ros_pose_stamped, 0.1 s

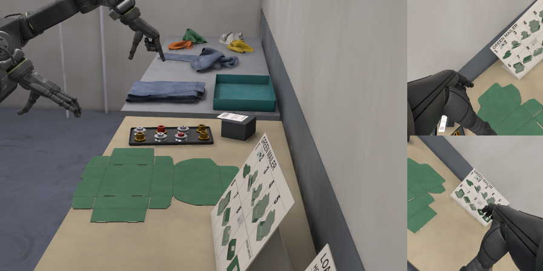R 347 -414 367, 0 0 -100, 100 0 0, 81, tips 13 -31 89, 18 110 90, 3 111 91, -11 111 88, -26 106 69. L 565 -87 444, -3 0 -100, -100 5 3, 60, tips 13 11 103, 13 -88 104, 5 -37 63, -8 -33 56, -18 -33 50. Base. Camera 677 -1642 787, 4 93 -36, 100 -3 2
right_pose: {position: {x: 0.3466, y: -0.4137, z: 0.3666}, orientation: {x: -0.707, y: -0.707, z: 0.000, w: 0.002}}
right_gripper: {position: 0.0806}
right_thumb: {thumb_x: 0.0127, thumb_y: -0.0311, thumb_z: 0.0892}
right_index: {index_x: 0.0179, index_y: 0.1098, index_z: 0.0897}
right_middle: {middle_x: 0.0032, middle_y: 0.1106, middle_z: 0.0913}
right_ring: {ring_x: -0.0107, ring_y: 0.1112, ring_z: 0.0877}
right_little: {little_x: -0.0260, little_y: 0.1056, little_z: 0.0692}
left_pose: {position: {x: 0.5651, y: -0.0872, z: 0.4441}, orientation: {x: 0.690, y: -0.724, z: -0.013, w: 0.011}}
left_gripper: {position: 0.0603}
left_thumb: {thumb_x: 0.0127, thumb_y: 0.0106, thumb_z: 0.1032}
left_index: {index_x: 0.0129, index_y: -0.0877, index_z: 0.1043}
left_middle: {middle_x: 0.0051, middle_y: -0.0369, middle_z: 0.0627}
left_ring: {ring_x: -0.0083, ring_y: -0.0334, ring_z: 0.0556}
left_little: {little_x: -0.0181, little_y: -0.0328, little_z: 0.0502}
base: {forward: 0.0000, left: 0.0000, turn_left: 0.000}

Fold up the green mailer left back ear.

right_pose: {position: {x: 0.3470, y: -0.4132, z: 0.3667}, orientation: {x: -0.707, y: -0.707, z: 0.000, w: 0.002}}
right_thumb: {thumb_x: 0.0130, thumb_y: -0.0309, thumb_z: 0.0886}
right_index: {index_x: 0.0178, index_y: 0.1092, index_z: 0.0905}
right_middle: {middle_x: 0.0032, middle_y: 0.1107, middle_z: 0.0912}
right_ring: {ring_x: -0.0106, ring_y: 0.1106, ring_z: 0.0876}
right_little: {little_x: -0.0257, little_y: 0.1058, little_z: 0.0691}
left_pose: {position: {x: 0.5785, y: -0.0617, z: 0.4045}, orientation: {x: 0.608, y: -0.790, z: -0.046, w: 0.060}}
left_thumb: {thumb_x: 0.0126, thumb_y: 0.0103, thumb_z: 0.1033}
left_index: {index_x: 0.0135, index_y: -0.0891, index_z: 0.1042}
left_middle: {middle_x: 0.0050, middle_y: -0.0372, middle_z: 0.0635}
left_ring: {ring_x: -0.0083, ring_y: -0.0334, ring_z: 0.0554}
left_little: {little_x: -0.0182, little_y: -0.0332, little_z: 0.0498}
base: {forward: 0.0000, left: -0.0001, turn_left: 0.000}
